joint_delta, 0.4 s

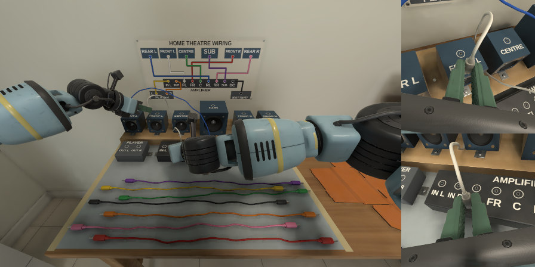R joints 130 13 -105 102 -143 61 87, 610 65 89, 75 32 -57, 39 -92 0, 11. L joints 127 43 -90 78 -90 38 4, 754 217 159, 69 -44 -57, -53 -85 2, 11. Torso joints 313. Base. Head 0 37. Camera 230 0 428, 80 0 -60, 0 -100 0

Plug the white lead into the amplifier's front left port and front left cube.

R489479496404520439452489 L475427524377546494415489 T502
